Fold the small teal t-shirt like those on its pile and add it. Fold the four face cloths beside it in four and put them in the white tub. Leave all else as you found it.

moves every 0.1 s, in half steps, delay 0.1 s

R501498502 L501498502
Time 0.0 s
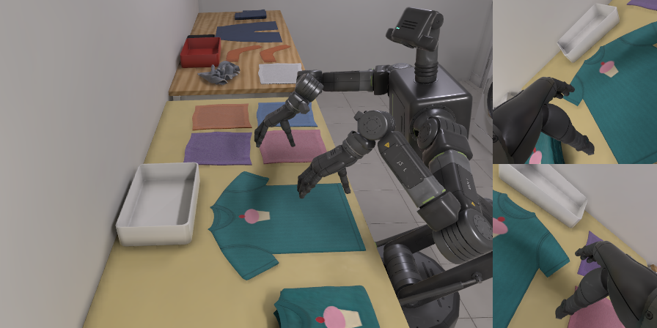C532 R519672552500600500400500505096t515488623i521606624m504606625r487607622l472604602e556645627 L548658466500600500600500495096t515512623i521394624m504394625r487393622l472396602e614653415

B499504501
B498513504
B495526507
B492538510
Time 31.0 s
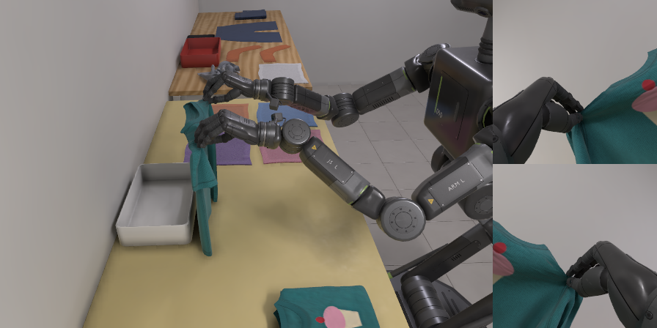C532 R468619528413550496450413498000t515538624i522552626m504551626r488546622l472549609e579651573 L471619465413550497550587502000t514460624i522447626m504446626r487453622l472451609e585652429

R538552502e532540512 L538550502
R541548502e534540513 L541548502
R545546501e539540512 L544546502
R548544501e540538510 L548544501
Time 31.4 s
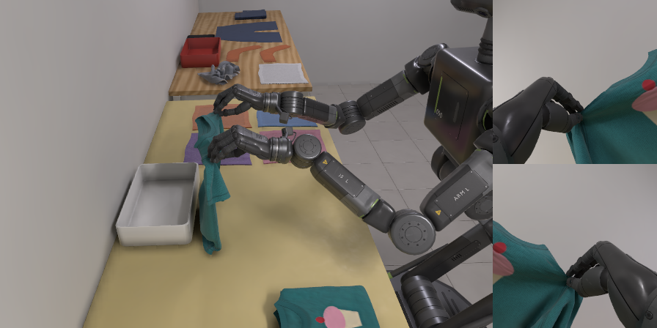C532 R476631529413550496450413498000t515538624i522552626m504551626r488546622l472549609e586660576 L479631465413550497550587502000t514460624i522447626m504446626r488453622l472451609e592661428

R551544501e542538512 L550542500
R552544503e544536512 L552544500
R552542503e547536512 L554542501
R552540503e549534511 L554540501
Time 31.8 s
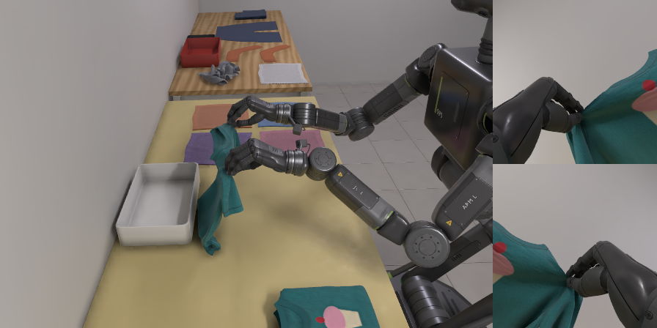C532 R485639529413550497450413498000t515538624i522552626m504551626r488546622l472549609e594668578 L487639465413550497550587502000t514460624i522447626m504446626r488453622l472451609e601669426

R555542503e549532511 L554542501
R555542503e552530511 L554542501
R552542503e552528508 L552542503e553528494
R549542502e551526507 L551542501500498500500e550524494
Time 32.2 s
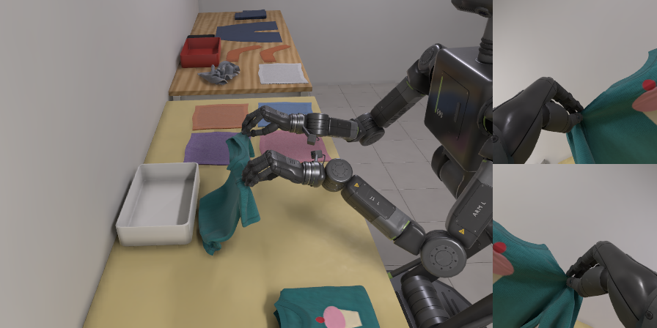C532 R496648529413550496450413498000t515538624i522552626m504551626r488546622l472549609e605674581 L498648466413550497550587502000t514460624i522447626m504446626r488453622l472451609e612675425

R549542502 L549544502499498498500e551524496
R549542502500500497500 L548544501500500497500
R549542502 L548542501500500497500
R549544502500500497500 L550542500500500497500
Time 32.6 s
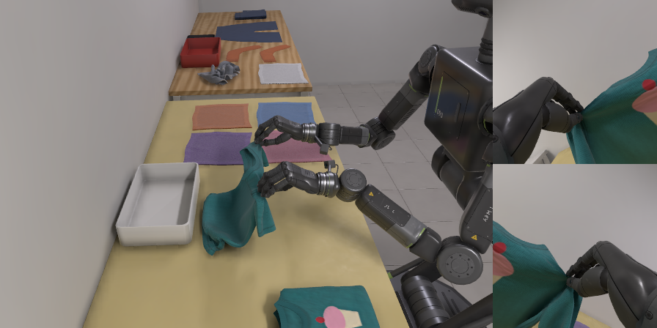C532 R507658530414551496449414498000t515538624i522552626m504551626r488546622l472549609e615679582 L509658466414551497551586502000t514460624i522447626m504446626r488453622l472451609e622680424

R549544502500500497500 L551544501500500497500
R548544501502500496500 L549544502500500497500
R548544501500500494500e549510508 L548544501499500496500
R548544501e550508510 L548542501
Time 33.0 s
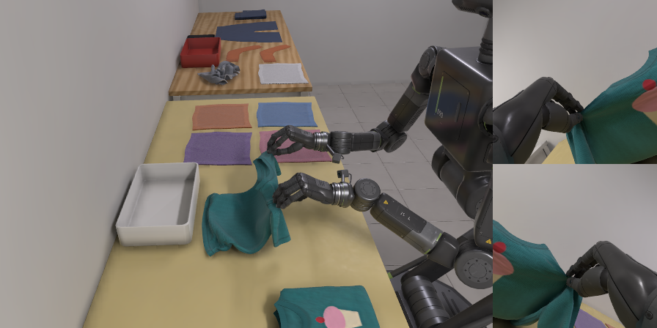C532 R516666530415552497448415498000t515538624i522552626m504551626r488546622l472549609e626683583 L518666466415552497552585502000t514460624i522447626m504446626r488453622l472451609e634684425

R549542502500500497500e553506507 L548544501499500496500
R548542501500500497500e554506504 L549542502
R549542502500500497500e552504505 L549542502500500497500e553502497
R549544502499500496500 L549542502502500496500
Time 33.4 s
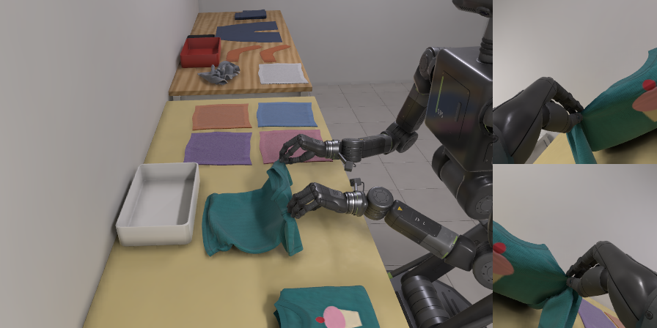C532 R526674530416554497446416498000t515538624i522552626m504551626r488546622l472549609e637684585 L528674467416554497554584502000t514460624i522447626m504446626r488453622l472451609e645686425

R549542502500500494500 L548542501500500494500
R549542502502500493500 L550542500499500493500
R551540501501500492500 L550542500499500493500
R551540501499500493500 L551540501501500492500
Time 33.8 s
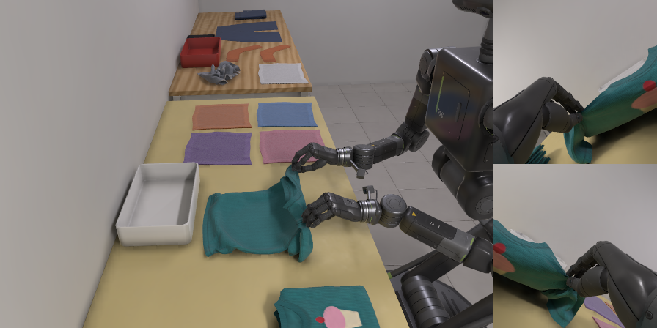C532 R536683531418557497443418498000t515538624i522552626m504551626r488546622l472549609e647685586 L538683467418557497557582502000t514460624i522447626m504446626r488453622l472451609e656685424

R551538501499500493500e546492511 L552538503501500492500
R551532501502500493500e543490513 L551532501499500493500
R549526502502500493500e540490513 L550526500500500494500
R547522502500502494500e538490510 L545520501500500494500
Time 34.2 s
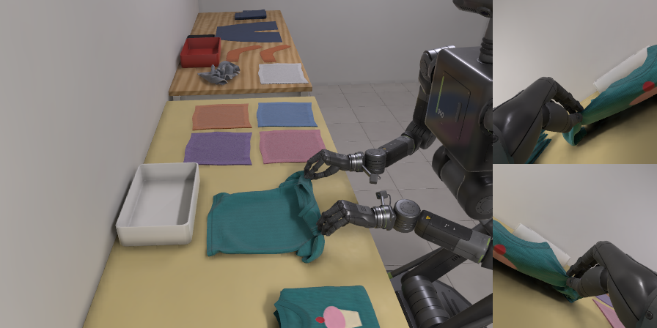C532 R547691531421561497439421498000t515538625i522552626m504551626r488546622l472549609e657683588 L549691468421561497561579502000t514460624i522447626m504446626r488453622l472451609e666684424

R535516501500500494500e531490508 L535514501500500494500
R527508501499500496500e524492506 L525510502
R513504502 L513506500
hold
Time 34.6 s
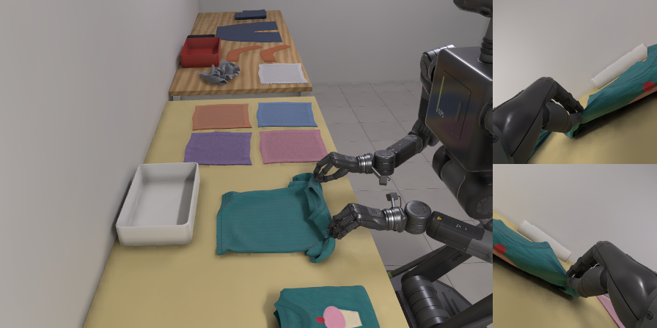C532 R555694532423564497436423498000t515538625i522552626m504551626r488546622l472549609e663681590 L557694468423564497564577502000t514460624i522447626m504446626r488453622l472451609e673682423

R497500500
hold
hold
hold
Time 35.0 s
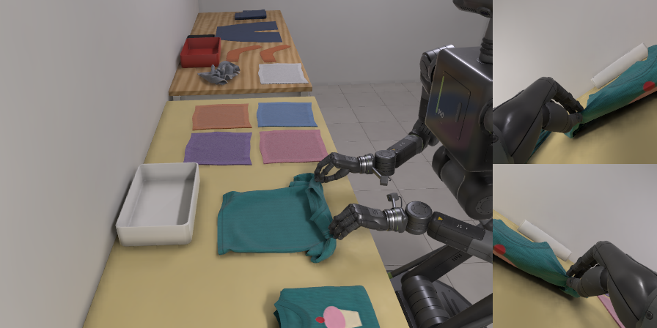C532 R556695532423564497436423498000t515538625i522552626m504551626r488546622l472549609e664681590 L558695468423564497564577502000t514460624i522447626m504446626r488453622l472451609e674682423

hold
R496502501 L497502500
R494504500 L496502501
hold
L497500500
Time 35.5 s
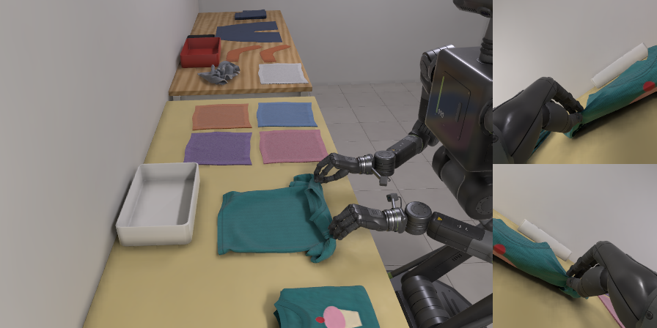C532 R555695532423564497436423498000t515538625i522552626m504551626r488546622l472549609e663681590 L558695468423564497564577502000t514460624i522447626m504446626r488453622l472451609e674682423

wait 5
Rt505538480i497477489r500501500 Lt506464480i496525488
Rt504527487i498486494m501496496r499506500l499505501 Lt504475488i497515494m500506496r499495500l499495501
Rt501504497i499505500m500509499r499517502l498511501 Lt502497497i499496499m500494498r500487500l498486501
Rt500487500i499515500m500518501r499519501l499520501 Lt501514500i499487499m500486499r499479500l500479500
Rt500483501i499517500m500516500r500517499l501518500 Lt502517501i500484499m500487499r500482501
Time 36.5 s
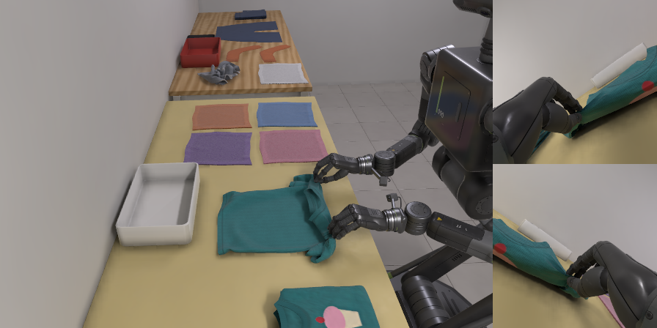C532 R555695531423564497436423498000t515540624i523553627m504554625r487552622l471554609e663681590 L558695468423564497564577502000t513460624i521445627m504444626r487448622l471446610e673682423

Rt500481501i499517499m500511500r501510499l502511499 Lt501519501i500484498m500488500r501489500l501492499
Rt500492500i500507499m500503499r501505499l501505499 Lt500508500i500493499m500495500l501496499
Rt500499500i500501499 Lt500501500i500499500m500499500
Ri500498500l500501500
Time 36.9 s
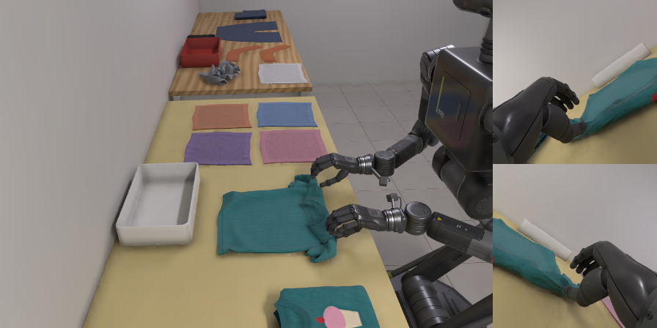C532 R555695532423564497436423498033t515523624i521571626m504570625r487570622l472571609e663681590 L558695468423564497564577502033t515478624i521429625m504430625r488431622l472431609e673682423

hold
Li500501500
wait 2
R494488500502498493500t500495500i500505500m500505500r500505500l500506500 L494490500501500492500t500506500i500494500m500494500r500493500l500494500
R492476499503496485500t500489500i500511500m500511500r500511500l500511500 L491478502500504484500t500512500i500489500m500488500r500489500l501491500
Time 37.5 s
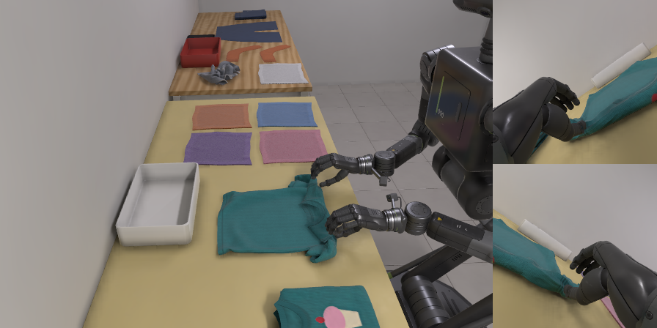C532 R555695531423564497436423498030t515524624i521570626m504569625r488570622l472572609e663681590 L558695468423564497564577502030t515476624i521430625m504431625r488431622l472429609e673682423

R487466498502492477500t500484500i500516500m500516500r500513500l500516500 L487468503500508476500t500517500i500484500m500484500r500484500l500483500
R488468495502490472500t500482500i500518500m500518500r500515500l500517498 L485468505499510472500t500518500i500483500m500482500r500482500l501485499
R485476492504488468500t500484500i500515500m500515500r500516500l500513497 L485476507498512467500t500515500i500485500m500485500r500485499l500488498
R484488490505486466500 L484488509497514466500m500491500
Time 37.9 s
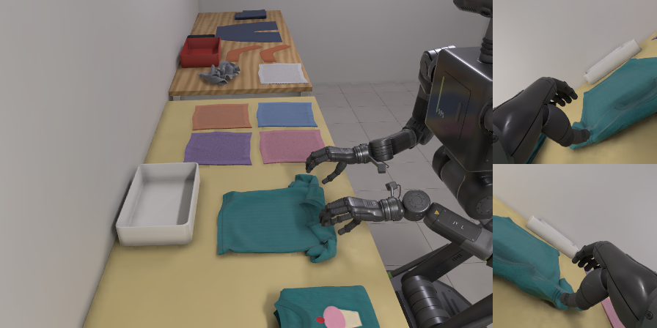C532 R554689531435576494424435493066t515507625i521588626m504588625r487586622l472591608e657681593 L556690469435576501576565499067t515494624i521412626m504412625r488412622l473411609e667682418

R484494490508484467500 L484494509495516467500l500496499
R484496490508484467500 L482496510494516468500
R482496489508484467500 L482498510493516467500l500498499
R482498489507484468500 L482498510494516466500
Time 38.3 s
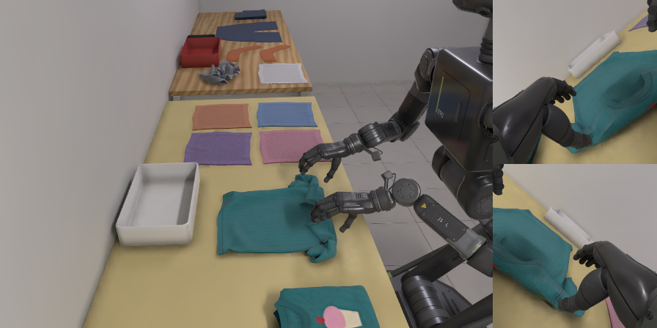C532 R551689529452587493414451483080t515499625i521594626m504594625r487595622l472595606e642680598 L554689470451587503587549490080t515501624i521406626m504406625r488406621l473406607e651680411

R482498489507484468500 L482498510494516466500
R482498489508484467500 L481498511495516467500
R481498487510484468500 L481498511494516468500l500501501
R481498487508484469500 L481496511494516468500
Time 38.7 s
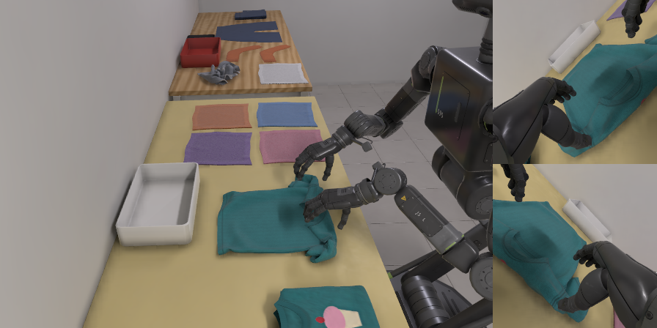C532 R549689527473596495408473471080t515499625i521594626m504594625r487595622l472595606e626676598 L551689472473596503594527478080t515501624i521406626m504406625r488405621l472405607e635678409

R481498487508484469500 L482496510494516468500l500500501
R481498490510484468500 L482498510494516468500l500499500
R481502490511484470500 L479504510491514468500
R481510487514486470500 L478510511488514468500
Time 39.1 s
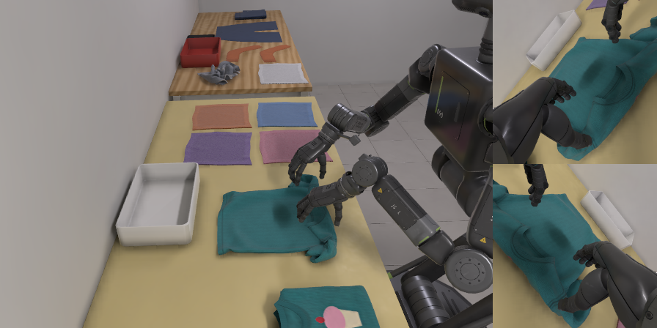C532 R546689524498600500409498458080t515499625i521594626m504594625r487595622l472595606e612673595 L548689474498600500594502466080t515501624i521406626m504406625r488405621l472405607e620674411

R481520487515486471500 L479518513488516471500
R482526489513486473500 L482526510487516472500
R488528492512488477500 L490530506489512478500
R496528495507492484500 L495528504491508484500
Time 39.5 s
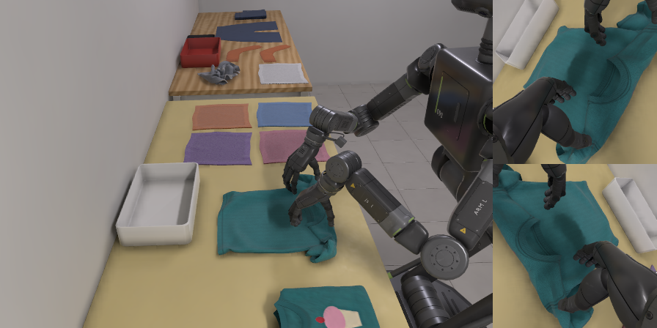C532 R543693523515598510415518451080t515499625i521594626m504594625r487595622l472595606e601669588 L544693476516598492589482458080t515501624i521406626m504406625r488405621l472404607e608670417

R503526497503496492500 L503526503
R506522500502498499500 L506522500
R504514502 L506514500500500500500
hold
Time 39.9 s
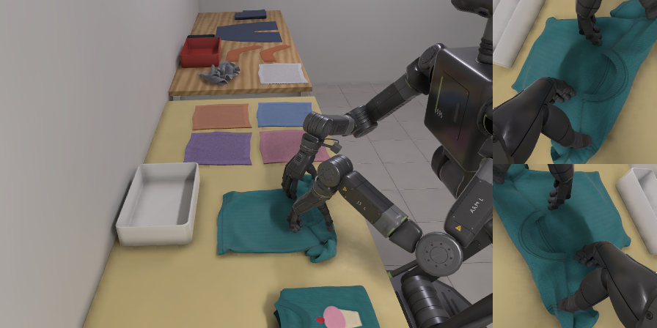C532 R543699522522596514419526448080t515499625i521594626m504594625r487595622l472595606e599669586 L544699476523596487585474455080t515501624i521406626m504406625r488405621l472404607e606670419

L500500500
hold
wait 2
L503496500
R504496499 L504496502
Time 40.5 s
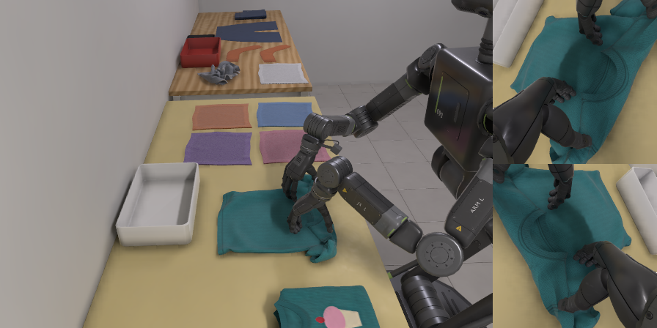C532 R543699522522597514418526448080t515499625i521594626m504594625r487595622l472595606e599669586 L544700476523596487585473455080t515501624i521406626m504406625r488405621l472404607e606670419

L504496502
hold
R503498500
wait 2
R508500501 L508498501
